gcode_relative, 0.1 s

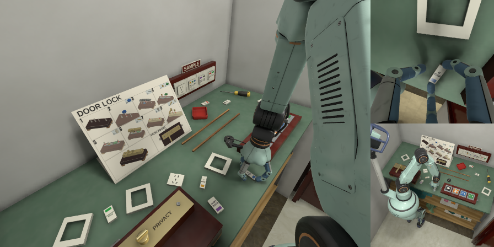R 234 -209 16, 1 13 -99, -3 -99 -13, 45, tips 0 -23 144, 30 15 145, -31 15 145. Base. Camera 65 182 547, 65 -48 -60, -63 -77 -6

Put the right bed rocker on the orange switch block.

G91 G1 X0.0 Y-0.9 Z12.1 A0.0 B-0.2 C1.0 S29.3
M100 (middle) -1.0 0.5 0.3
